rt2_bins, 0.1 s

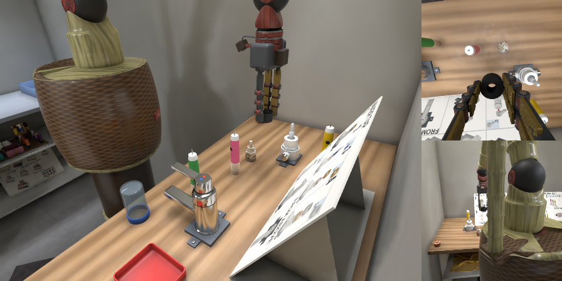R 574 -184 207, -1 0 -100, 57 82 -1, 41. Base. Camera 515 -840 477, -13 87 -48, 99 11 -6

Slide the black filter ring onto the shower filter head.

0 142 140 127 128 128 131 186 128 128 128
